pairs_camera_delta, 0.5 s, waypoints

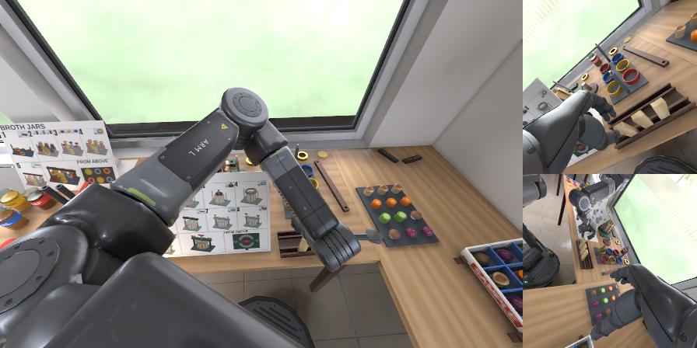R 562 92 320, 0 67 75, -80 -45 40, 96, tips 15 -12 123, 21 106 124, 4 106 125, -13 107 122, -28 104 102. L 141 184 565, 0 67 75, 9 74 -66, 24, tips 15 -27 125, 24 -66 126, 6 -66 126, -10 -40 66, -22 -39 60. Base. Head 27 48. Camera 687, 0 -67 -75

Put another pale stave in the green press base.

R: position x=+0 y=+0 z=+0 | L: position x=+1 y=+20 z=+20 rotation rx=+0.0 ry=+0.2 rz=-0.2 grip=-1 thumb thumb_x=+0 thumb_y=-1 thumb_z=+0 index index_x=+0 index_y=+0 index_z=+0 middle middle_x=+0 middle_y=+0 middle_z=+0 ring ring_x=+0 ring_y=+0 ring_z=+0 little little_x=+0 little_y=+0 little_z=+0 | base forward=+0 left=+0 turn_left=+0.0
